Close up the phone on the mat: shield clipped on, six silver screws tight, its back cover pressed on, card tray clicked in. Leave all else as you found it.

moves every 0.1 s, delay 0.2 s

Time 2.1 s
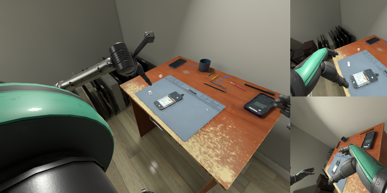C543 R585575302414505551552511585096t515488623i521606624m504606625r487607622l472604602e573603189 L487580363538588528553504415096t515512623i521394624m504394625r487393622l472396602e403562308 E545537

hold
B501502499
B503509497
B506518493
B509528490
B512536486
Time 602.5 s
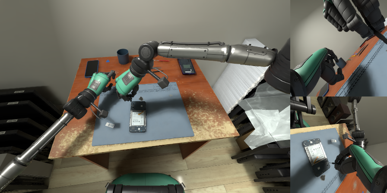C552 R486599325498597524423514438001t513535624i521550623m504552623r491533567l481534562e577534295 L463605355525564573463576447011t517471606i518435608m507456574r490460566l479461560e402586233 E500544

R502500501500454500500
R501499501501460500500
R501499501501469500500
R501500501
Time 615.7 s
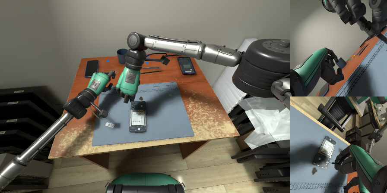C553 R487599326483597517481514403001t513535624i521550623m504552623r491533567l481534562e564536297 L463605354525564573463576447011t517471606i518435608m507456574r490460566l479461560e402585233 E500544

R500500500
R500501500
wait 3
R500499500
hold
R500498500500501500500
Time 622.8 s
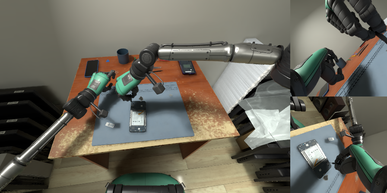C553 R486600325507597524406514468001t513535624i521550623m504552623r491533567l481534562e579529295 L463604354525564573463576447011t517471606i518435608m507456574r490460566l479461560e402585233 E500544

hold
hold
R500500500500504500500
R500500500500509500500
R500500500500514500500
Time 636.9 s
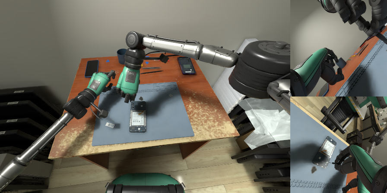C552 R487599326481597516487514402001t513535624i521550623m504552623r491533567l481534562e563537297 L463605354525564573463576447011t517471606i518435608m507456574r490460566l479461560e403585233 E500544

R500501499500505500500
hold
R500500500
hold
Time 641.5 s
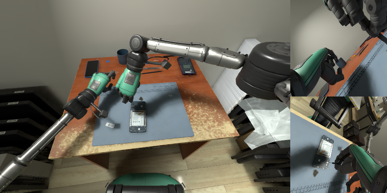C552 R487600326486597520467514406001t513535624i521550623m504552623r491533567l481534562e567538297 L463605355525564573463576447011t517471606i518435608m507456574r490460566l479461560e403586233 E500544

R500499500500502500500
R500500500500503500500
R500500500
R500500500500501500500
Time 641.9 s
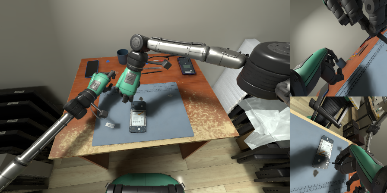C552 R487600326486597520465514407001t513535624i521550623m504552623r491533567l481534562e567537297 L463605355525564573463576447011t517471606i518435608m507456574r490460566l479461560e403586233 E500544

hold
hold
R500499499500502500500
R500499499500504500500
hold
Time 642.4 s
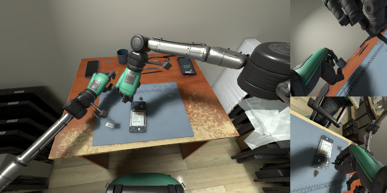C552 R487600326487597520464514408001t513535624i521550623m504552623r491533567l481534562e568538297 L463605355525564573463576447011t517471606i518435608m507456574r490460566l479461560e403586233 E500544

R499500500
hold
hold
hold
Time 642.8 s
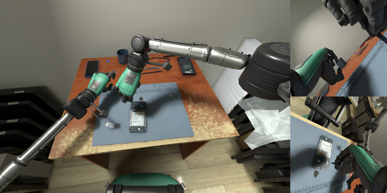C552 R487600326487597520461514409001t513535624i521550623m504552623r491533567l481534562e568538297 L463605355525564573463576447011t517471606i518435608m507456574r490460566l479461560e403586233 E500544

R500499500500502500500
R500499500500504500500
hold
hold
hold
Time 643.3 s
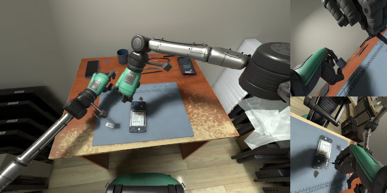C552 R487600326488597521458514410001t513535624i521550623m504552623r491533567l481534562e569538297 L463605355525564573463576447011t517471606i518435608m507456574r490460566l479461560e403586233 E500544

R500500500500502500500
R500500499500504500500
hold
hold
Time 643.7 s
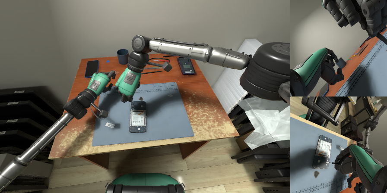C552 R487600326488597521456514411001t513535624i521550623m504552623r491533567l481534562e569538297 L463605355525564573463576447011t517471606i518435608m507456574r490460566l479461560e403586233 E500544

hold
R500500500500502500500
R500500500500504500500
hold
hold
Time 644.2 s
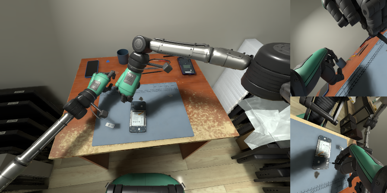C552 R487600326489597522453514413001t513535624i521550623m504552623r491533567l481534562e570538296 L463605355525564573463576447011t517471606i518435608m507456574r490460566l479461560e403586233 E500544

hold
R500500500
hold
hold
hold
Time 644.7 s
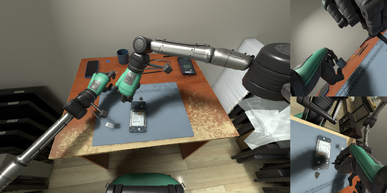C552 R487600326489597522452514414001t513535624i521550623m504552623r491533567l481534562e570538296 L463605355525564573463576447011t517471606i518435608m507456574r490460566l479461560e403586233 E500544

R500500500
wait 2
R500501499
hold
R500501500
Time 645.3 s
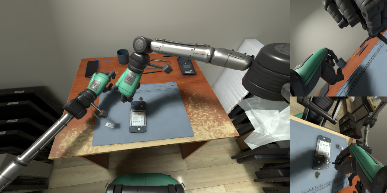C552 R487600326489597522452514414001t513535624i521550623m504552623r491533567l481534562e570538296 L463605355525564573463576447011t517471606i518435608m507456574r490460566l479461560e403586233 E500544

hold
R500501500500503500500e502496500
R500501500500507500500
R500500500500511500500
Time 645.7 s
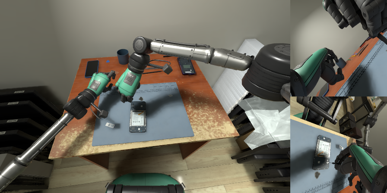C552 R487600326489597522451514414001t513535624i521550623m504552623r491533567l481534562e570537296 L463605355525564573463576447011t517471606i518435608m507456574r490460566l479461560e403586233 E500544

R500501499500513500500
R500500500500514500500
R499500500500514500500
R499500500500514500500
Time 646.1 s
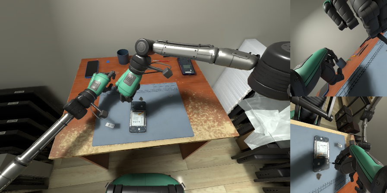C552 R487600326493597523437514424001t513535624i521550623m504552623r491533567l481534562e574537296 L463605355525564573463576447011t517471606i518435608m507456574r490460566l479461560e403586233 E500544

R499500500500514500500
R499500499500514500500
R500501499500514500500e507493499
R500501500500514500500
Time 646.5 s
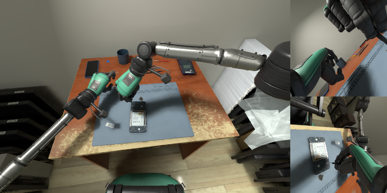C552 R486600326498597524423514437001t513535624i521550623m504552623r491533567l481534562e576536295 L463605355525564573463576447011t517471606i518435608m507456574r490460566l479461560e403586233 E500544

R499500500500514500500
R499500500500512500500
R500500500500509500500
R500500500500505500500
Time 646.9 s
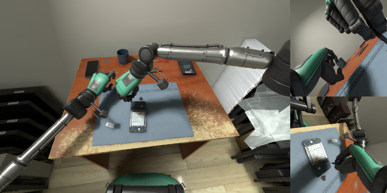C552 R486600326503597524413514453001t513535624i521550623m504552623r491533567l481534562e579533295 L463605355525564573463576447011t517471606i518435608m507456574r490460566l479461560e403586233 E500544

hold
hold
R499500500500503500500
R499500500500506500500
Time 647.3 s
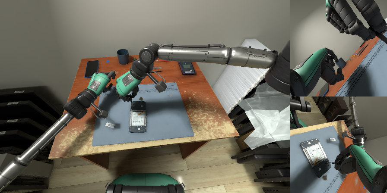C552 R486600326504597524411514457001t513535624i521550623m504552623r491533567l481534562e579533295 L463605355525564573463576447011t517471606i518435608m507456574r490460566l479461560e403586233 E500544

R500501500500510500500
R500501500500512500500
R500500500500513500500
R499500500500513500500
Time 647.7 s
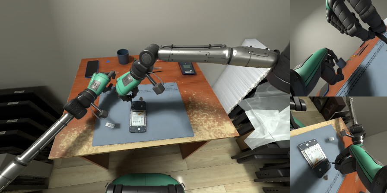C552 R486600326507597524406514468001t513535624i521550623m504552623r491533567l481534562e580532295 L463605355525564573463576447011t517471606i518435608m507456574r490460566l479461560e403586233 E500544

R499500500500513500500e499491501
R499500500500513500500
R500500500500511500500
R500500500500508500500
